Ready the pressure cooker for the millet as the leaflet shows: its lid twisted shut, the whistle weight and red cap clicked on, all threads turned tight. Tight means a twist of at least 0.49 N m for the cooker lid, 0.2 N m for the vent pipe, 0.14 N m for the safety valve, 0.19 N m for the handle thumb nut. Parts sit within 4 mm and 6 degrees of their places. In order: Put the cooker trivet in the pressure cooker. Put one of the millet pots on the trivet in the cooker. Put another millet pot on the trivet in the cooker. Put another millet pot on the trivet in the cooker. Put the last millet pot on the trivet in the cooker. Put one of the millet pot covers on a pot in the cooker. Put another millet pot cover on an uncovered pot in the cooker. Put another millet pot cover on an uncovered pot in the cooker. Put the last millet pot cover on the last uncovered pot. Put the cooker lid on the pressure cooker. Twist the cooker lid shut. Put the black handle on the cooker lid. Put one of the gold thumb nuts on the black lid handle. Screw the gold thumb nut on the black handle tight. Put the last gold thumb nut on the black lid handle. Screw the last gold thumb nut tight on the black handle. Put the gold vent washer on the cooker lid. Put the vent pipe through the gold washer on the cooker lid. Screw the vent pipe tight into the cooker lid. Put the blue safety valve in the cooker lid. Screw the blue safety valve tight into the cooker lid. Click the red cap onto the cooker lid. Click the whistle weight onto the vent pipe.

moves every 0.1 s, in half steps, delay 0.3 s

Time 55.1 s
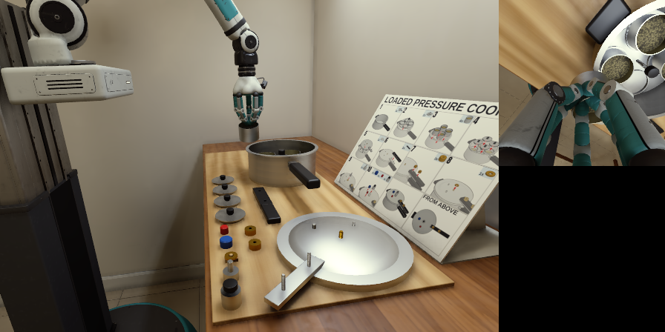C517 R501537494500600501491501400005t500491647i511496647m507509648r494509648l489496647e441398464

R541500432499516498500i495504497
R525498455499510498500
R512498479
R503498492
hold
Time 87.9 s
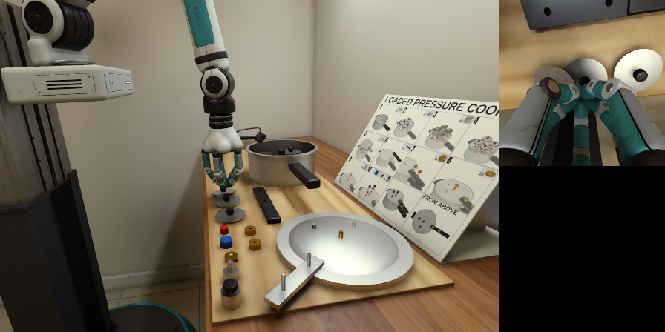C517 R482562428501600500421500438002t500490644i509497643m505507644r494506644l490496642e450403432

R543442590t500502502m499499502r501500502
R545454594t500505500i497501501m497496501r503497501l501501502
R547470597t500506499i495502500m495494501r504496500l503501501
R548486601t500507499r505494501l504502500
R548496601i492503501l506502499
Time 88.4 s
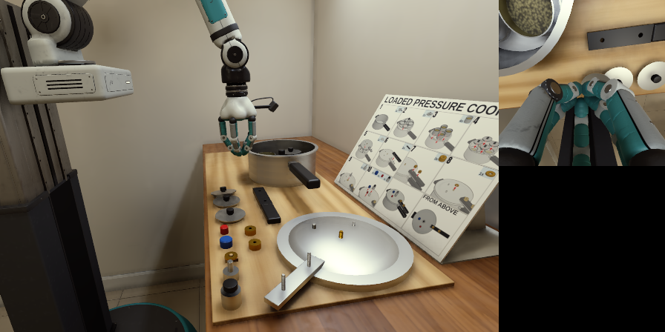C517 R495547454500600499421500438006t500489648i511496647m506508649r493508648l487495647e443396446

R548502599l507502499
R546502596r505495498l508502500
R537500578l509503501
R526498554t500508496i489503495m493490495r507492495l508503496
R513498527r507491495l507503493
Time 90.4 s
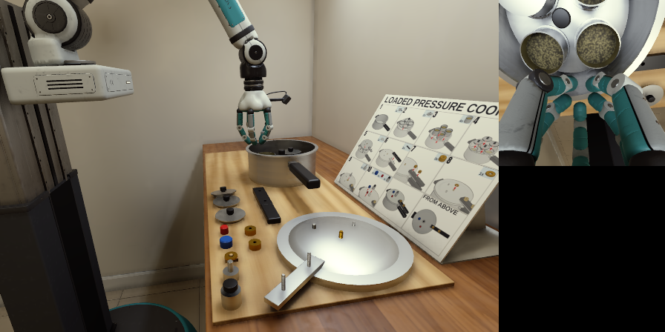C517 R500547463500600500421501438032t500475647i524493647m513518648r484518647l476493647e445399452

R445556389i499499500
R450560395t500501500
R458552418i499500500r501500500
R470536441l501500500
R483518468i499500500r501500500
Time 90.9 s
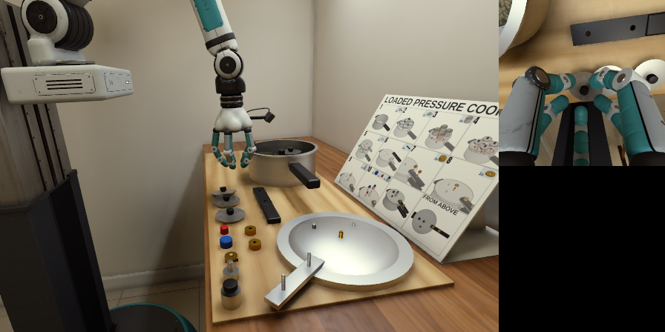C517 R485559433500600500421500438035t500474647i525492647m514520647r484520647l475492647e449401435

R491506486
hold
hold
hold
R497524499t500503500i497501500m498497500r502498500l503501500
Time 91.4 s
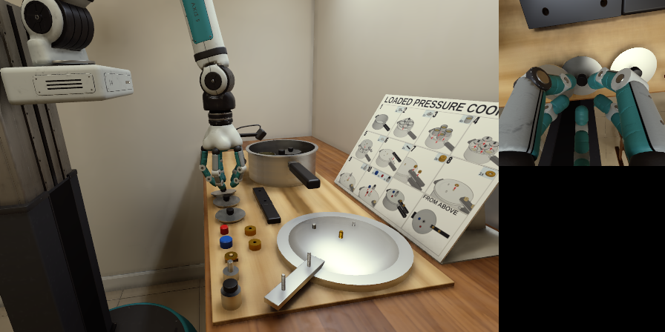C517 R481564425500600500421500438034t500475647i524492647m514520647r485520647l476493647e451404429

R497548499t500502499i498501499m498498499r502498499l502500499
R497552499t500506497i492503496m495493496r505493496l508502496
R500536500t500502500i498501500m499498500r501498500l502500500
R497518499t500503501i498501501m498497501r502498501l503501501
R499508498i499500502l498499503
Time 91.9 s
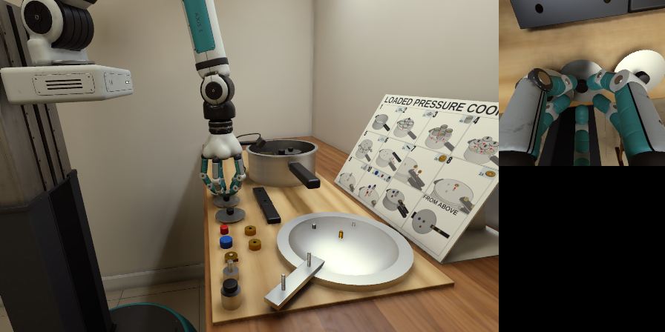C517 R481572425500600500421500438028t500478646i521493645m512517646r487518646l479493646e456411429

Rt500504501i497501501m498497501r502498501l498499504
Rt500505500i496501500m497496500r503496500l493498504
Rt500505500i495501500m497495500r503496500
Rt500506500i495502500m496495499r503495500
R499500498t500503500i495502500m500499499r503496500
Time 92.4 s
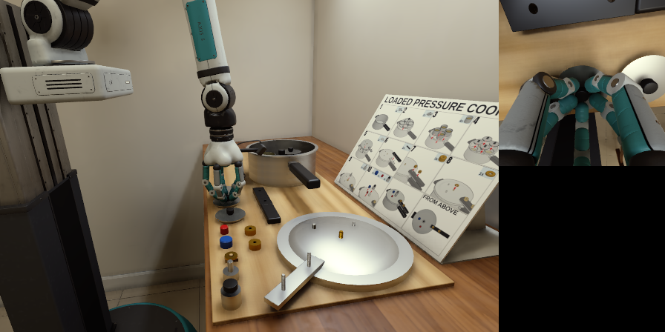C517 R481574425500600500421500438019t500483647i518494647m510514647r489515647l487496642e458413428

R497480499t500502499i499501499m498497498r501499499
R499456503t500506496i493502496m494491495r505493495l501500501
R505436515t500511493i487504491m490486491r510487490l510503495
R510428531t500511494i485505491m490486490r510487491l513504493
R524428555t500509494i486505491m491488490r509489491l511504493
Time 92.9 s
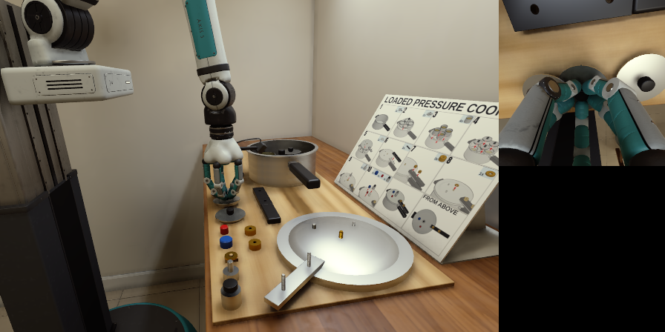C517 R482570425500600500421500438011t500487647i513496646m508511646r492512647l482494646e455409429

R536432576t500496503i503499502m501502502r499504503l495499504
R542438588t500499503i500500502m499500502r501502503l498500504
R543444590t500500502i499501502m499499502r501501503
R543456595t500504501i496502501m497496501r503497501l503501501
R545472598t500506500i494502500m495494502r505495501l505502500
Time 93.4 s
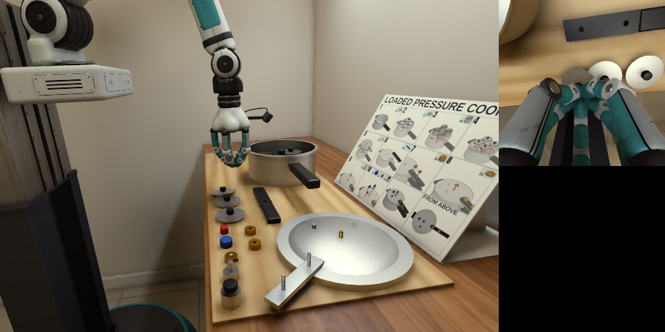C517 R489552441500600499421500438006t500488646i512496646m506508646r493509646l485495646e445397440

R548488601t500506500i492503501r506494502l505502500
R550498600i491503500l506502499
R548500601t500505498l507502499
R546500596r505495498l509503501
R534500577m496494497l510503500
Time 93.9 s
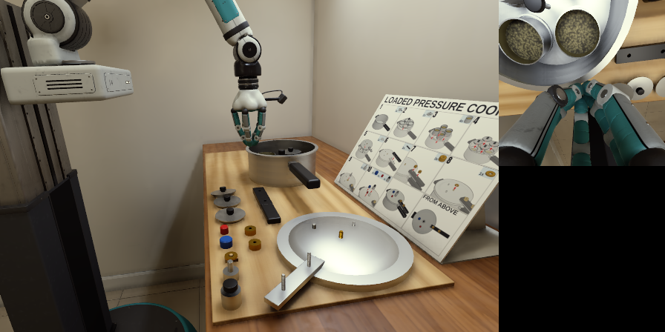C517 R503546470500600499421499438003t500491649i511497652m506508652r493507651l487496648e445399454

R524500555t500507496i489503495m494491495r507492495l507502494
R514498529m494491496r507492496l507502493
Rl506502493
R501498497i489503495m493491495r506492495l507503494
Rm492490495r506491495l508503495
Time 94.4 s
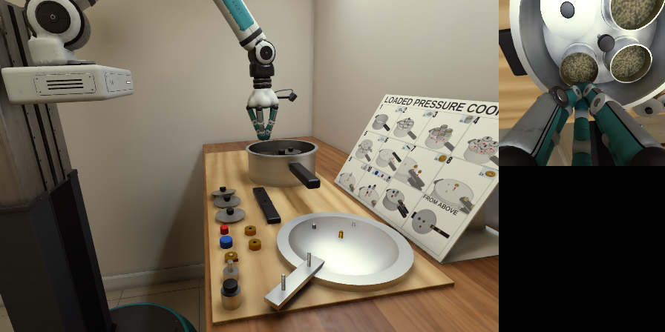C517 R511546486500600499421500438002t500492648i510497652m506508652r494507651l489496650e449406463

R499498498t500506496
Rm492490494
Ri489504494
R502498495501486502500t500505497i491503495m495492496r505493496l507503496
R509496487502462504500t500497498i500501497m500500498r500500497l500501497
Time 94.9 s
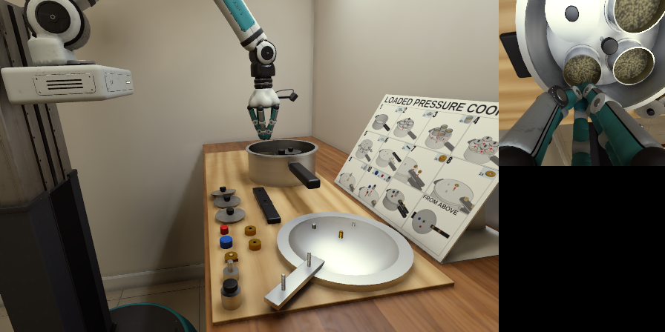C517 R511546486500600500421500438001t500492648i510497652m504507651r493506651l488496649e449406463

R517496481503440505500t500489498i509498496m507508497r495508496l493499497
R520496477503426507500t500487499i513497496m509511496r490513498l491498498
R523496478505420506500i511497497m508509497r493510497
R523496478507418505500i507498499r496507499l495499501
R522496476510416506500m502503500
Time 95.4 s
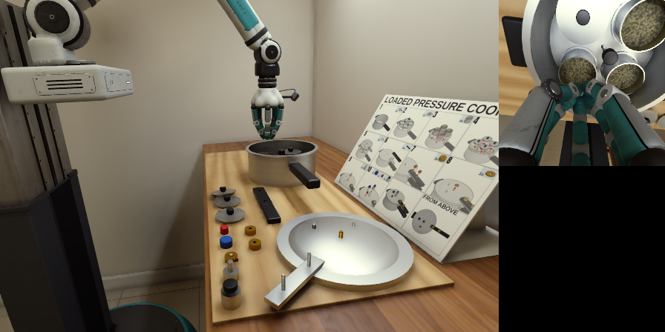C517 R514546483496600501451499413013t500484646i515496648m507510648r489510648l483495646e451408461

R522496476510416506500r501501500l501500500
R524494475512416506500i499500500r501500500l501500500
R523496478512416506500
R522496476513418505500
R523496478515418504500r501500500
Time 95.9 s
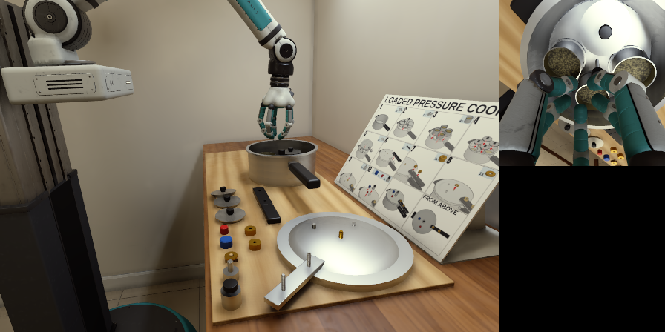C517 R520545478489599503525506403027t500478647i522494647m512517647r486517647l479494647e456412457

R524496475515418504500
R524496475517418503500t500501500i499500500r501500500
R519506480514430502500
R513522485512450501500
R505526493507472501500
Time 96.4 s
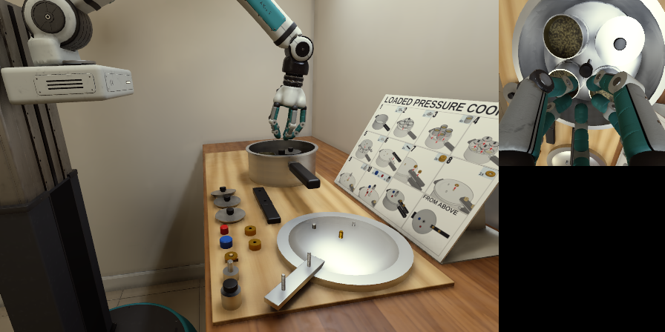C517 R527545472481598505584519449027t500478647i521494647m512517647r487517647l479494647e461418454

R500516496503488501500
hold
hold
R499498498
hold
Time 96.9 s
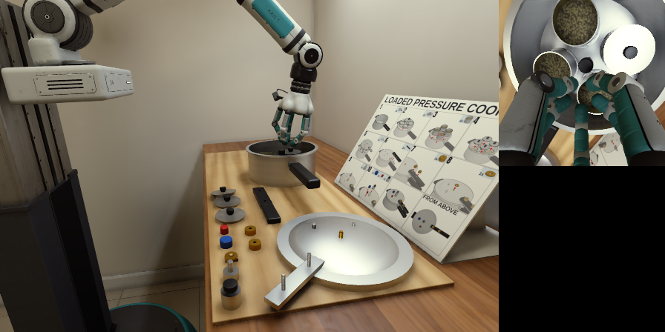C517 R529549470479598506594522472026t500479647i520494647m512517647r487517647l479494647e464423453

hold
R497518499t500501500i499500500m499499500r501499500l502500500
R496538497
R496546497
R499540498
R497528499
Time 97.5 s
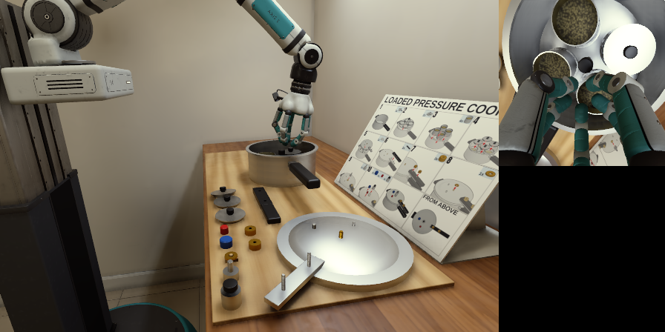C517 R529553470479598506593522472025t500480647i520494647m512516647r488516647l481494647e465426453

R497520499
R497514499
R497516499
R497516499
R496514497t500502500i498500500m499498500r502498500l502501500
